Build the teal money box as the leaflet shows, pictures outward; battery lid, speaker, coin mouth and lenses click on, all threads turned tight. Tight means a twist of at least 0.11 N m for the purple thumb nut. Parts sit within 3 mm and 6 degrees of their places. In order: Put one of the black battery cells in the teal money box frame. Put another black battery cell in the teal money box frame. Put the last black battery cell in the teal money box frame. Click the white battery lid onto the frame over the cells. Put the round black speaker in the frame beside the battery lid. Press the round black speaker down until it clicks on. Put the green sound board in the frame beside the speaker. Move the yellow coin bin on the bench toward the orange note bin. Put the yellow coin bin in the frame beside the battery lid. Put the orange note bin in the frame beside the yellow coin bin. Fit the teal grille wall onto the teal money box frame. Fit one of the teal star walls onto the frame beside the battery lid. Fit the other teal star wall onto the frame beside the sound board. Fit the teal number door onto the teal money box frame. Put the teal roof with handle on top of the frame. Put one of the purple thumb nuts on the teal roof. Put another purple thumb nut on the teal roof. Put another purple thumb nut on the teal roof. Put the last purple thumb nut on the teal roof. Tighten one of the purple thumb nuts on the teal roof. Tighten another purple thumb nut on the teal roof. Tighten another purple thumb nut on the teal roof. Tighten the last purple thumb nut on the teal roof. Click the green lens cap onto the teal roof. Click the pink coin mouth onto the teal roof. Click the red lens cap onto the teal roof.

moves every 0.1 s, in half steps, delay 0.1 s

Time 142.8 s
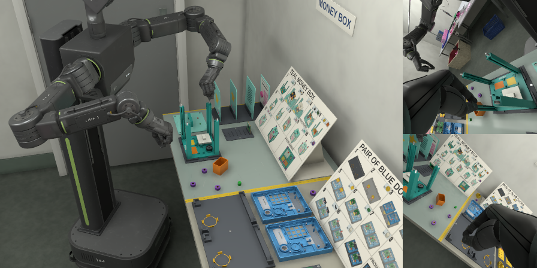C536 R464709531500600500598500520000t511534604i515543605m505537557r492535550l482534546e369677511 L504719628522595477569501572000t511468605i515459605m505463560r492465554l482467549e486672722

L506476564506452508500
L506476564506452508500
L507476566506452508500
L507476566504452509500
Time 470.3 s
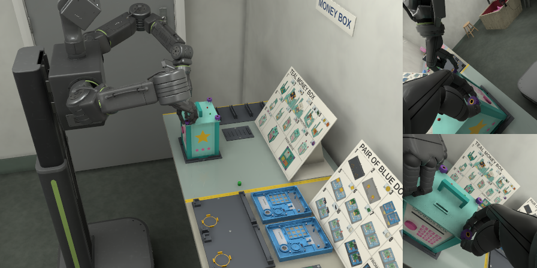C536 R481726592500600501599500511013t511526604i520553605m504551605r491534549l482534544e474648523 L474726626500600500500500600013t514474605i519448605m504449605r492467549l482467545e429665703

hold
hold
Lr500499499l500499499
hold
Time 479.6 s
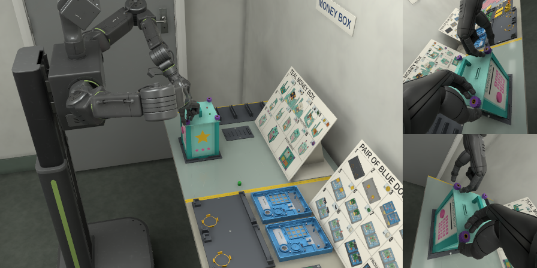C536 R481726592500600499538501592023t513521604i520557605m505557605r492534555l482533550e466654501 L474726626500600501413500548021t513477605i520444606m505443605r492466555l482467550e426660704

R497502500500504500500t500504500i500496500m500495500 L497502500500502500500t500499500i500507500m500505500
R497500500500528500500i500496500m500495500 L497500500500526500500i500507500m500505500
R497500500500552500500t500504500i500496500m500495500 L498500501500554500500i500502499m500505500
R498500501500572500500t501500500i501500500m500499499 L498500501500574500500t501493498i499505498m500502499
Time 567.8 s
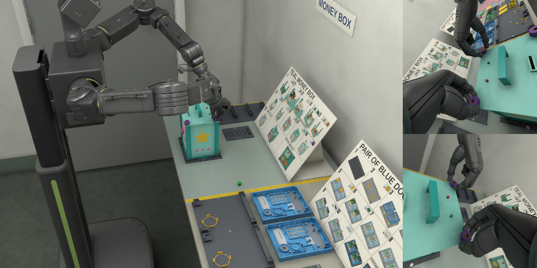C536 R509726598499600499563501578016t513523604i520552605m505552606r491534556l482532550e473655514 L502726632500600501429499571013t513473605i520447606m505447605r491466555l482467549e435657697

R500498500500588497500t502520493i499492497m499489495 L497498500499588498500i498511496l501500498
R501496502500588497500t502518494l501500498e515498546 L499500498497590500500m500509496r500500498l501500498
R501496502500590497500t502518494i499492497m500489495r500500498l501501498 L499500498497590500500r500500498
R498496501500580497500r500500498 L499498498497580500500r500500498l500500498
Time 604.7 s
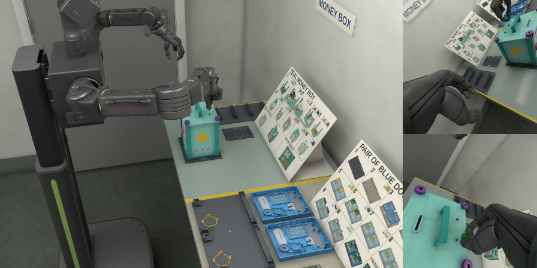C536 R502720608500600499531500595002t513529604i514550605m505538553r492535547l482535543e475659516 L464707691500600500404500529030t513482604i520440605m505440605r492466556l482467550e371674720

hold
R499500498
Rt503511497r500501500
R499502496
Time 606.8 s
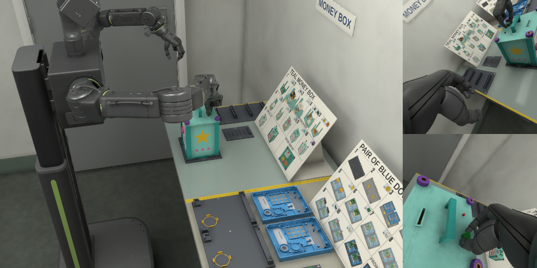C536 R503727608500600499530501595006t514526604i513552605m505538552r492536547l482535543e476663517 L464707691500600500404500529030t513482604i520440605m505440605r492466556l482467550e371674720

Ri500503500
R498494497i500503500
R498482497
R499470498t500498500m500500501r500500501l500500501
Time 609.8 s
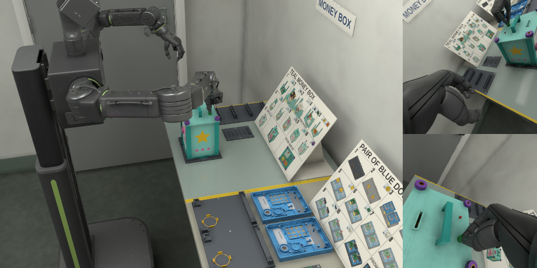C536 R503724608501600500530500595000t512533604i515542605m506537557r492535551l482534546e476662517 L464707691501600500404501529030t513482604i520440605m505440605r492466556l482467550e371674720

Rt502511497i502489496m500500498r499500499l500500499
Rt502513496i502488495r499500498l500500498
Rt502513496i502487495m500500498
hold
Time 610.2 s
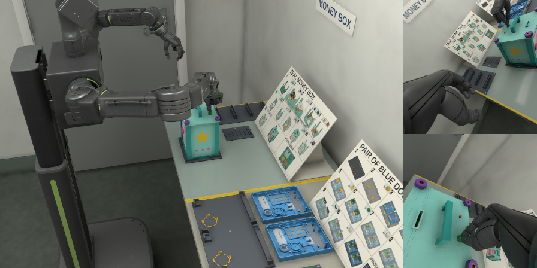C536 R503724608501600500531500595000t513533604i518541605m506537556r491535549l482534545e476662517 L464707691501600500404501529030t513482604i520440605m505440605r492466556l482467550e371674720

R494528499m500500498r500501498l500501498
hold
hold
hold
R499516498
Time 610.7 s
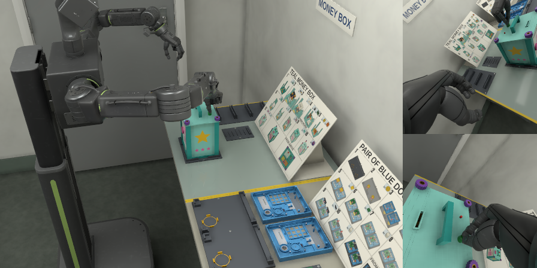C536 R503724608501600499531500595000t511533604i516541605m506537554r491536547l482535543e476662517 L464707691501600500404501529030t513482604i520440605m505440605r492466556l482467550e371674720

R498504497
R499496498
R498488497m500501499
R498488497t502507497i499493497m500500501r500500501l500500501
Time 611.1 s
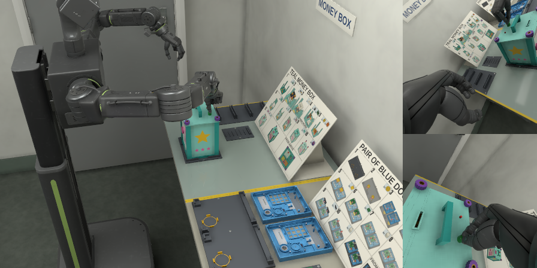C536 R503724608500600499530501595000t512533605i517541605m506537553r491536547l482535543e476662517 L465707691500600500404500529030t513482604i520440605m505440605r492466556l482467550e371674720

Rt501497499i497504500m500500505r500499505l500499503
Rt501490500i497515501m500498507l501497505
Rt502490500i498515500m500499507r500499507l501498505
R499498498m500500505r500499504
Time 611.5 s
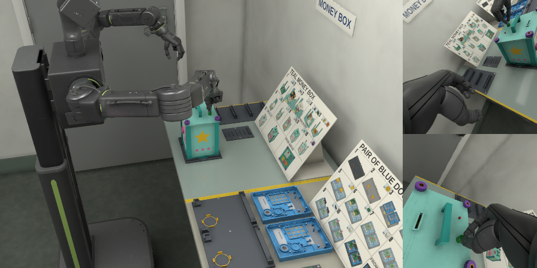C536 R503722608500600499530501595004t512526604i514551605m506536560r491534552l482533547e476661517 L464707691501600500404501529030t513482604i520440605m505440605r492466556l482467550e371674720

Rt500496500m500500502l500500502
Rm500500501r500500501
R498500497l500500501
R498506497
R498514497
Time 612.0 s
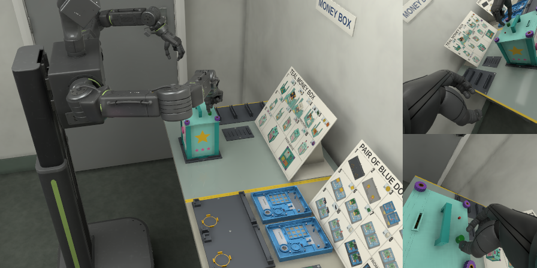C536 R503722608500600499530501595011t513523604i513556605m506536562r492534555l482533549e476661517 L464707691500600500404500529030t513482604i520440605m505440605r492466556l482467550e371674720

R499520498
R499520498
R499514498
hold
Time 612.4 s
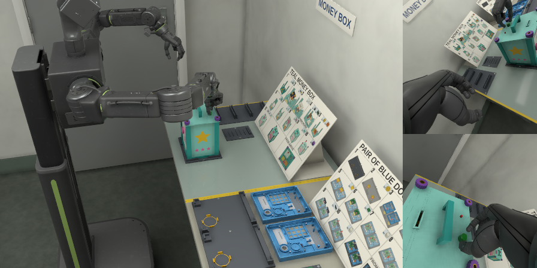C536 R503726608500600499530501595011t512522604i513556605m506536562r492534555l482533550e476663517 L464707691500600500404500529030t513482604i520440605m505440605r492466556l482467550e371674720

hold
hold
Rt500504500i500497500
hold
Rt500504500
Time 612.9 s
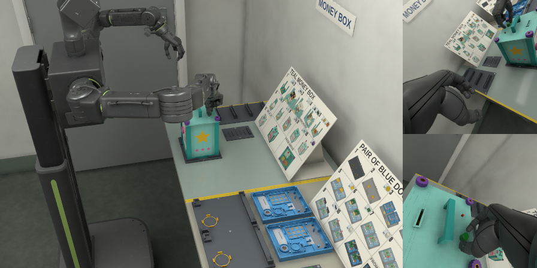C536 R503726608500600499530501595009t513524604i513555605m506536562r492534555l482533550e476663517 L464707691500600500404500529030t513482604i520440605m505440605r492466556l482467550e371674720

Rt500502500i500497500
Rt500499500i500497500
Ri500497500
Ri500496500
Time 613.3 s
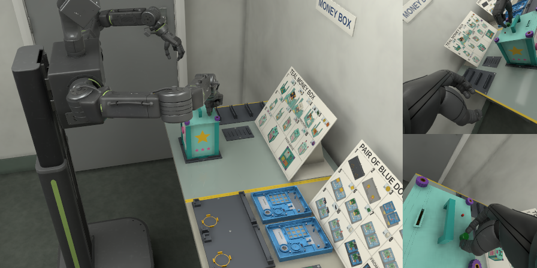C536 R503726608500600499530501595006t512524604i513550605m506536562r492534555l482533550e476663517 L464707691500600500404500529030t513482604i520440605m505440605r492466556l482467550e371674720

hold
R498500497i500496500
Ri500498500
Rt501505499i501496499
Rt501510498i501492497m500500498r500500498l501501498
Rt501512497i502489496m500500497
Rr500500497
R498496497t501511497i502488496m500500497l500500498
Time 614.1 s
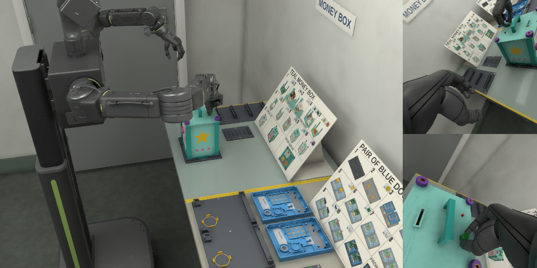C536 R503726608500600499530501595003t513526604i513548605m506536560r492534554l482534548e476663517 L464707691500600500404500529030t513482604i520440605m505440605r492466556l482467550e371674720

R498492497m500500497r500500498
R498486497r500500498l500500498
R498484497i502488495m500500497r500500498l500500498
R499484498
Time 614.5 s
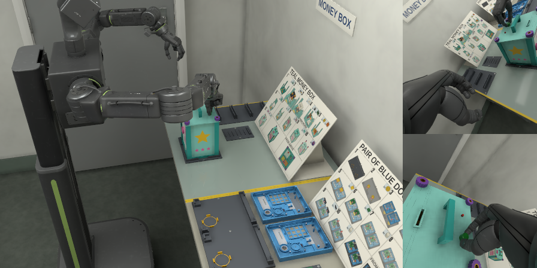C536 R503726608500600499530501595003t513526604i513548606m506536557r492534551l482534546e476663517 L464707691500600500404500529030t513482604i520440605m505440605r492466556l482467550e371674720

R499486498m500500497r500500498l500501498
hold
Rt500504499i500496499m500501498r500501498
R498500497t500504499i500497499
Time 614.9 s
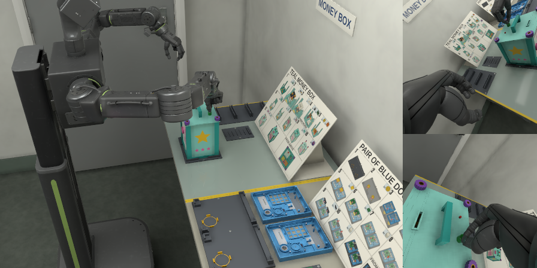C536 R503724608500600499530501595000t513532603i515541603m506536554r492534549l482534544e476662517 L464707691501600500404501529030t513482604i520440605m505440605r492466556l482467550e371674720

Rt500497502i499505503m499500509r500500507l500498506
Rt500501501i500501502r500499507
Rt500502501
R499498498t500498500i499506501
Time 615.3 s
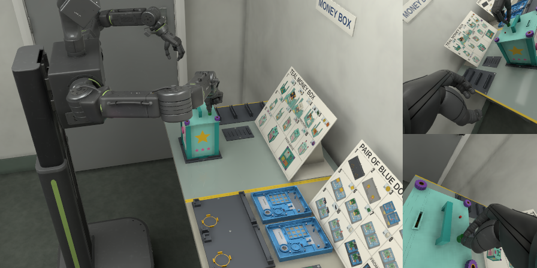C536 R503723608500600499530501595000t513531604i514542605m505536561r492534555l482533549e476662517 L464707691500600500404500529030t513482604i520440605m505440605r492466556l482467550e371674720

R499488498t500491500i498514500
R499476498e497484500
R496470498i499510500
R496470498i500504500
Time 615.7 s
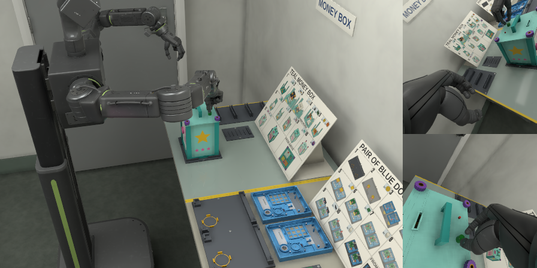C536 R503722608500600499530501595009t513524604i513554605m505537563r492534555l482532550e476660517 L464707691500600500404500529030t513482604i520440605m505440605r492466556l482467550e371674720

R498468497i500501500
R499468498
R500468497
R499472498
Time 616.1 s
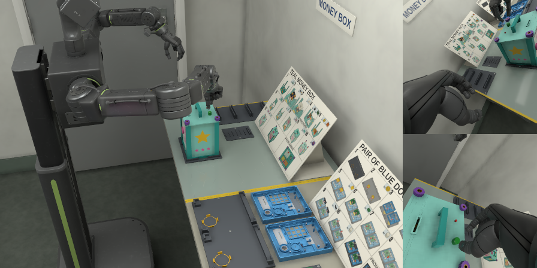C536 R503716608500600499530501595011t513523604i513556605m505537563r492534555l482532550e475658516 L464707691500600500404500529030t513482604i520440605m505440605r492466556l482467550e371674720

R498480497
hold
hold
hold
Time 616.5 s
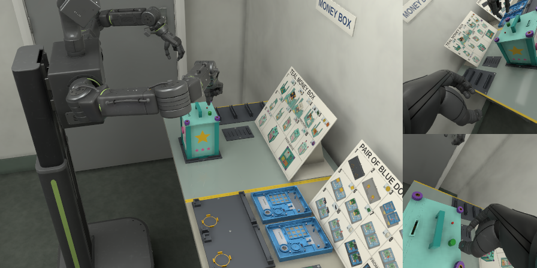C536 R503713608500600499530501595011t513523604i513556605m505537563r492534555l482532550e475657516 L464707691500600500404500529030t513482604i520440605m505440605r492466556l482467550e371674720

hold
B500499500
B500495501
B500489502
B500483503
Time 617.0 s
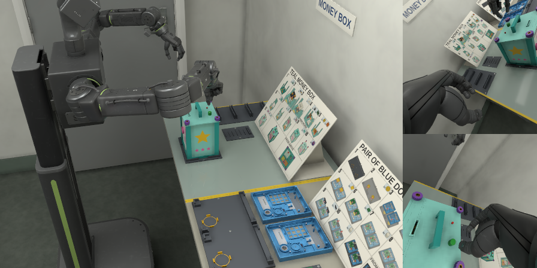C536 R503713608500600499530501595011t513523604i513556605m505537563r492534555l482532550e475657514 L464707691500600500404501528030t513482604i520440605m505440605r492466556l482467550e371674717

B499477504
B499472505
B499467506
B499462506
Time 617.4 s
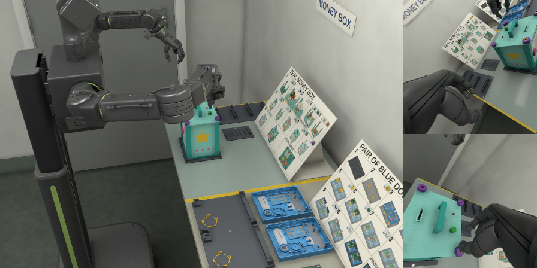C536 R505713598500600499529501596011t513523604i513556605m505537563r492534555l482532550e479657504 L465707681500600500404500527030t513482604i520440605m505440605r492466556l482467550e372674706

B499456507
B499452508
B499448509
B499444510
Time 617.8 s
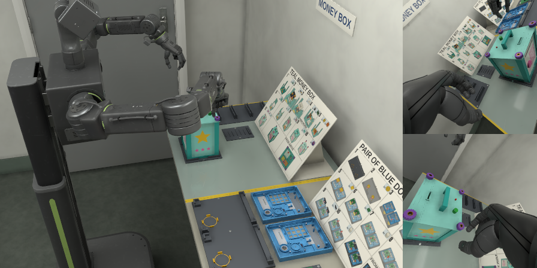C536 R508713582500600499527501596011t513523604i513556605m505537563r492534555l482532550e485657486 L467707664500600500403500525030t513482604i520440605m505440605r492466556l482467550e373674686

B499440511
B498437511
B498434511
B498431512
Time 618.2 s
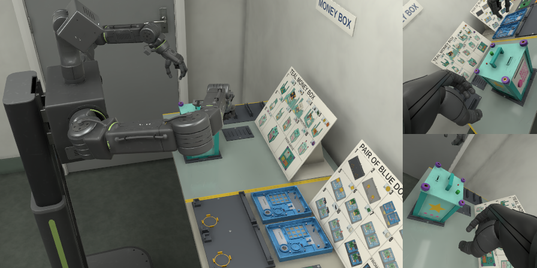C536 R513714561500600499524501597011t513523604i513556605m505537563r492534555l482532550e493657463 L469707641500600500402500522030t513482604i520440605m505440605r492466556l482467550e375674659

B499429512
B499428512
B499427512
B498426513
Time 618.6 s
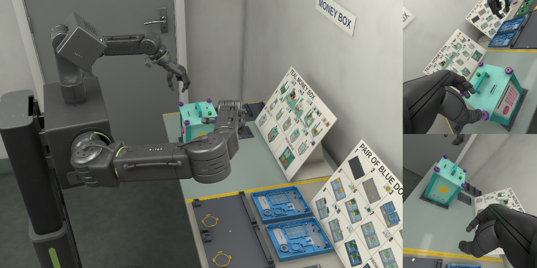C536 R521713535500600499520501598011t513523604i513556605m505537563r492534555l482532550e504657437 L473707614500600500402500518030t513482604i520440605m505440605r492466556l482467550e378674628

B498426513
B499427513
B499427512
R500500500 B499428512
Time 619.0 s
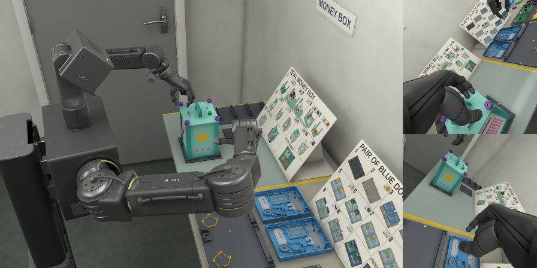C536 R529713509500600499516501599011t513523604i513556605m505537563r492534555l482532550e516657411 L478707586501600500401501514030t513482604i520440605m505440605r492466556l482467550e383674596

B498430512
B499432512
B499434512
B499437511
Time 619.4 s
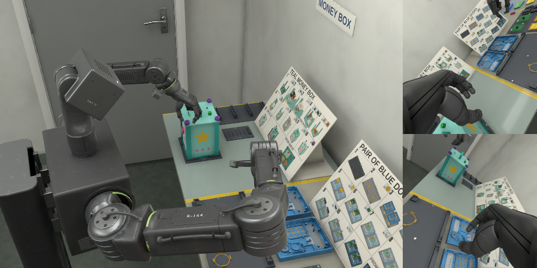C536 R537713485500600499513501599011t513523604i513556605m505537563r492534555l482532550e528657387 L484707560500600500401500511030t513482604i520440605m505440605r492466556l482467550e388674567

B498441510
B498444509
B499448509
B499452508
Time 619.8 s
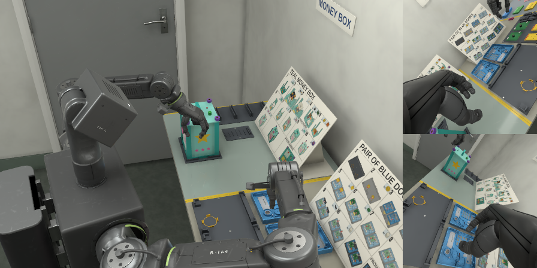C536 R545714465500600499510501600011t513523604i513556605m505537563r492534555l482532550e539657367 L490707538500600500400500508030t513482604i520440605m505440605r492466556l482467550e394674543

B499457508
B499462507
B499468506
B499473504
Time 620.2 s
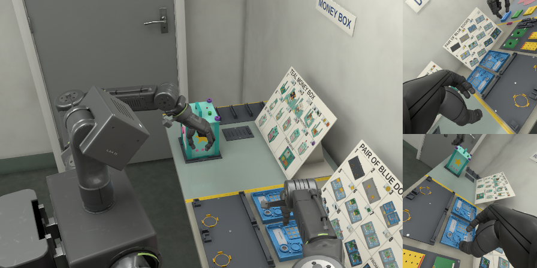C536 R552714451500600499507501600011t513523604i513556605m505537563r492534555l482532550e546657354 L495707522500600500400500506030t513482604i520440605m505440605r492466556l482467550e398674527

B500478503
B500483503
B500489502
hold
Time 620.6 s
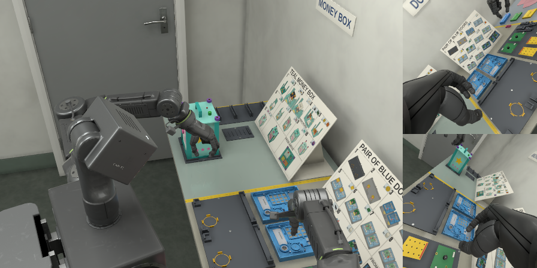C536 R555714444500600499506501600011t513523604i513556605m505537563r492534555l482532550e550657348 L497707515500600500400500505030t513482604i520440605m505440605r492466556l482467550e400674520

hold
hold
hold
hold
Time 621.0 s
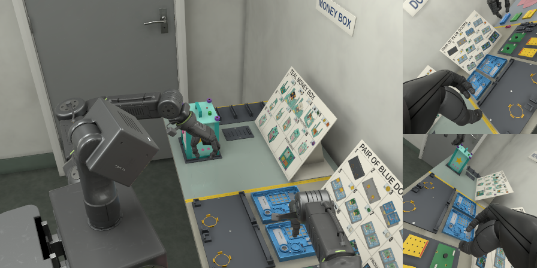C536 R555713444500600499506501600011t513523604i513556605m505537563r492534555l482532550e550657348 L497707515501600500400501505030t513482604i520440605m505440605r492466556l482467550e400674520

hold
R518514480502512499500t500496500i500504500
R536528468500522497500t500490500i500510500
R558544450499534496500t500485500i500515500
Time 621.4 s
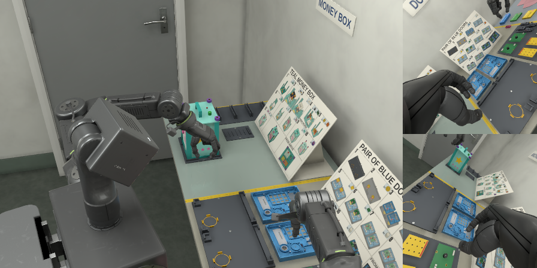C536 R556715443501600499510501600013t513521604i513558605m505537563r492534555l482532550e550658346 L497707515500600500400500505030t513482604i520440605m505440605r492466556l482467550e400674520

R570554439498542494500
R576560435498546494500
R580562432498548494500e498520470
R580560432498548494500e498518472
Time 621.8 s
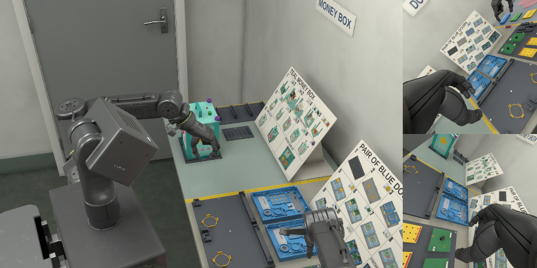C536 R568724433503600498533501595033t513508604i513571605m505537563r492534555l482532550e550661340 L497707515501600500400501505030t513482604i520440605m505440605r492466556l482467550e400674520

R580562432497548492500
R580562432497550492500
R580562432497550492500
R581560434495550493500
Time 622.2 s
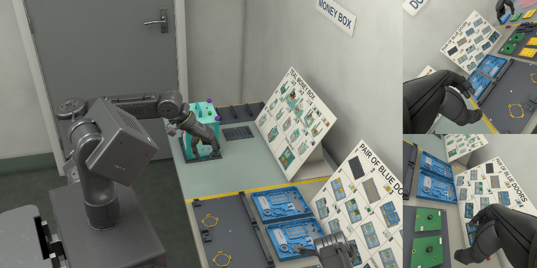C536 R582734422505600495558501582034t513507604i513571605m505537563r492534555l482532550e549665336 L497707515501600500400501505030t513482604i520440605m505440605r492466556l482467550e400674520

R581560434495548493500
R581562434495548493500
R581562434495548493500e505532514
R581562434494550495500
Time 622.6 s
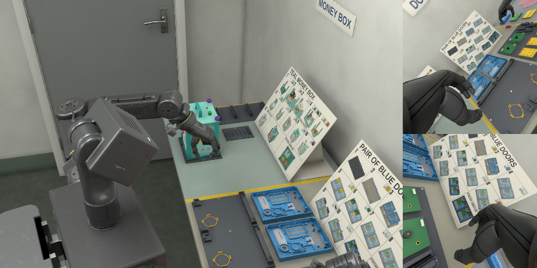C536 R595745411506599491578501563034t513507604i513571605m505537563r492534555l482532550e550672335 L497707515500600500400500505030t513482604i520440605m505440605r492466556l482467550e400674520

R579560435494550495500
R579560435495548496500
R577558436495546496500
R567550446495540496500
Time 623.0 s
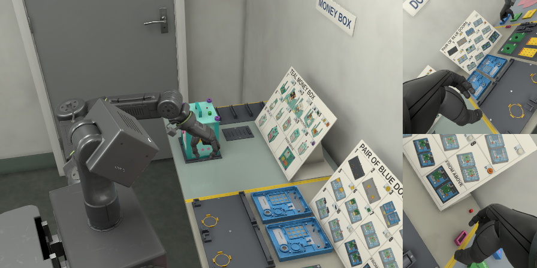C536 R609755400505599487592500538034t513507604i513571605m505537563r492534555l482532550e551678339 L497707515501600500400501505030t513482604i520440605m505440605r492466556l482467550e400674520

R552540456495532496500
R532524473496520498500
hold
hold
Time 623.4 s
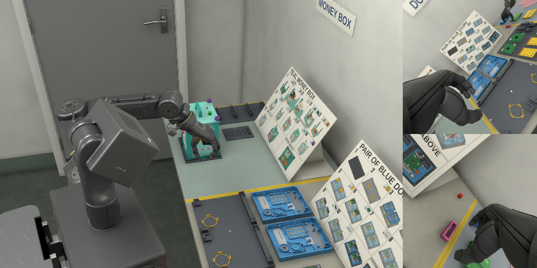C536 R617762394503599483598500522034t513507604i513571605m505537563r492534555l482532550e551682343 L497707515500600500400500505030t513482604i520440605m505440605r492466556l482467550e400674520

hold
hold
R499510516500502500500
R498522528
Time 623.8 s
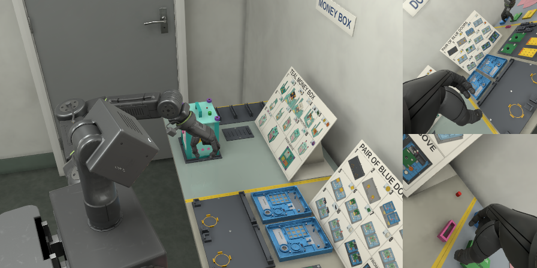C536 R617762394504598483598500521034t513507604i513571605m505537563r492534555l482532550e551683344 L497707515500600500400500505030t513482604i520440605m505440605r492466556l482467550e400674520

R500530534502502499500
R498534528502502499500e500520546
R498534518e498520536
R497530507
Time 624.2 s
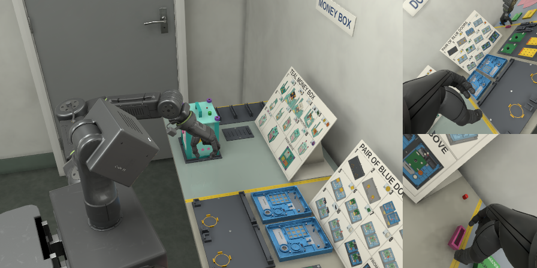C536 R618768399503599483598500520034t513507604i513571605m505537563r492534555l482532550e551686351 L497707515500600500400500505030t513482604i520440605m505440605r492466556l482467550e400674520

R498522501
hold
hold
hold
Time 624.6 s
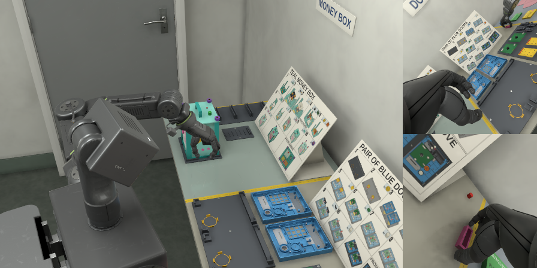C536 R618770400504599483598500520034t513507604i513571605m505537563r492534555l482532550e551688352 L497707515500600500400500505030t513482604i520440605m505440605r492466556l482467550e400674520

Rt500504500i500498500
Rt500506500i500495500
hold
Rt500505500i500495500
Rt500504500i500495500
Ri500495500
